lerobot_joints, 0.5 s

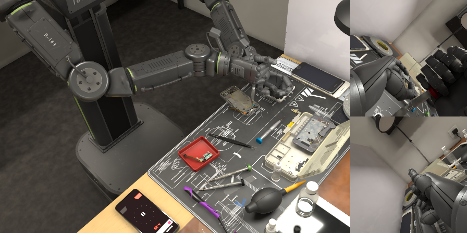R joints 45 0 -81 74 131 42 4, 564 206 158, 40 91 -4, 92 -40 2, 0, tips 46 84 65, 19 39 47, 4 38 45, -11 35 39, -24 37 53. L joints 18 35 -43 83 79 18 51, 602 159 86, 57 -82 0, -82 -57 0, 12, tips 14 -22 90, 14 -56 91, 6 -36 62, -8 -34 56, -18 -32 50. Torso joints 704. Base. Camera 937 -415 763, -53 39 -75, 69 72 -11
{"right_j1.pos": 45.3, "right_j2.pos": 0.4, "right_j3.pos": -80.7, "right_j4.pos": 73.6, "right_j5.pos": 130.6, "right_j6.pos": 42.4, "right_j7.pos": 4.0, "right_grip.pos": 0, "right_thumb_x.pos": 45.6, "right_thumb_y.pos": 84.2, "right_thumb_z.pos": 65.2, "right_index_x.pos": 19.3, "right_index_y.pos": 39.1, "right_index_z.pos": 47.3, "right_middle_x.pos": 4.0, "right_middle_y.pos": 37.6, "right_middle_z.pos": 44.8, "right_ring_x.pos": -10.9, "right_ring_y.pos": 35.3, "right_ring_z.pos": 39.2, "right_little_x.pos": -23.8, "right_little_y.pos": 36.6, "right_little_z.pos": 53.1, "left_j1.pos": 17.7, "left_j2.pos": 34.7, "left_j3.pos": -42.7, "left_j4.pos": 82.8, "left_j5.pos": 79.2, "left_j6.pos": 18.2, "left_j7.pos": 50.7, "left_grip.pos": 15, "left_thumb_x.pos": 14.3, "left_thumb_y.pos": -21.7, "left_thumb_z.pos": 90.0, "left_index_x.pos": 14.4, "left_index_y.pos": -56.4, "left_index_z.pos": 91.4, "left_middle_x.pos": 5.6, "left_middle_y.pos": -36.1, "left_middle_z.pos": 62.2, "left_ring_x.pos": -8.0, "left_ring_y.pos": -34.1, "left_ring_z.pos": 55.7, "left_little_x.pos": -18.2, "left_little_y.pos": -32.3, "left_little_z.pos": 49.6, "t1.pos": 704.4, "forward.pos": 0.0, "left.pos": 0.0, "turn_left.pos": 0.0}

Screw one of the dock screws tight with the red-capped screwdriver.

{"right_j1.pos": 45.3, "right_j2.pos": 0.5, "right_j3.pos": -80.6, "right_j4.pos": 73.6, "right_j5.pos": 130.4, "right_j6.pos": 42.4, "right_j7.pos": 4.3, "right_grip.pos": 0, "right_thumb_x.pos": 45.7, "right_thumb_y.pos": 84.3, "right_thumb_z.pos": 65.2, "right_index_x.pos": 19.9, "right_index_y.pos": 41.1, "right_index_z.pos": 47.2, "right_middle_x.pos": 4.0, "right_middle_y.pos": 39.7, "right_middle_z.pos": 44.4, "right_ring_x.pos": -11.0, "right_ring_y.pos": 36.6, "right_ring_z.pos": 38.6, "right_little_x.pos": -24.1, "right_little_y.pos": 37.5, "right_little_z.pos": 52.8, "left_j1.pos": 28.4, "left_j2.pos": 49.0, "left_j3.pos": -63.8, "left_j4.pos": 82.9, "left_j5.pos": 58.6, "left_j6.pos": 27.4, "left_j7.pos": 85.5, "left_grip.pos": 16, "left_thumb_x.pos": 14.4, "left_thumb_y.pos": -21.1, "left_thumb_z.pos": 90.0, "left_index_x.pos": 14.3, "left_index_y.pos": -56.9, "left_index_z.pos": 91.3, "left_middle_x.pos": 5.6, "left_middle_y.pos": -36.1, "left_middle_z.pos": 62.2, "left_ring_x.pos": -8.0, "left_ring_y.pos": -34.1, "left_ring_z.pos": 55.8, "left_little_x.pos": -18.0, "left_little_y.pos": -32.3, "left_little_z.pos": 49.0, "t1.pos": 704.3, "forward.pos": 0.1, "left.pos": 0.0, "turn_left.pos": 0.0}
